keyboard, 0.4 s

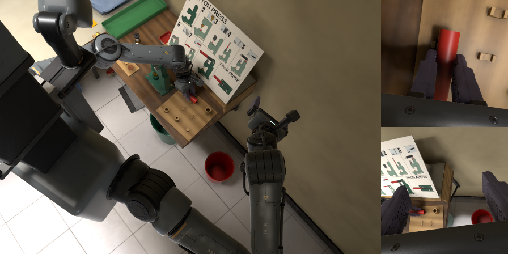R 262 822 372, 32 59 74, 80 26 -55, 94. L 32 1267 655, 22 95 -22, -70 0 -72, 24. Base. Camera 1310, 2 93 36, 100 -3 0

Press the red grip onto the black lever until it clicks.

L> a2 r90 i1 e1 l2 x24
